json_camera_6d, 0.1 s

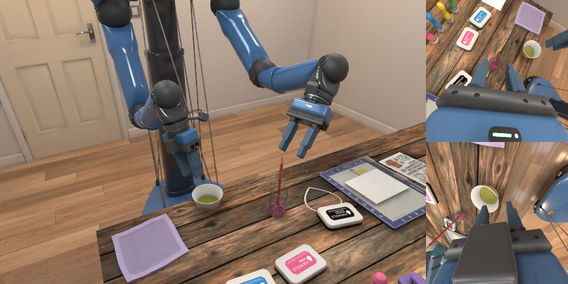R -59 83 807, 27 92 29, -71 -2 71, 40. L 196 18 710, -45 89 -3, -70 -33 63, 40. Camera 558, -4 -87 -49
{"right": {"position": [-0.059, 0.083, 0.807], "rotation": [-0.653, 0.398, -0.644, -0.707, -0.016, 0.707], "gripper": 0.040}, "left": {"position": [0.196, 0.018, 0.710], "rotation": [-0.557, -0.304, -0.773, -0.699, -0.332, 0.634], "gripper": 0.040}}

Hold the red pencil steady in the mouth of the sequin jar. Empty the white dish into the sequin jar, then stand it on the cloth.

{"right": {"position": [-0.058, 0.089, 0.810], "rotation": [-0.654, 0.398, -0.644, -0.707, -0.016, 0.707], "gripper": 0.040}, "left": {"position": [0.193, 0.024, 0.710], "rotation": [-0.557, -0.304, -0.773, -0.699, -0.332, 0.634], "gripper": 0.040}}
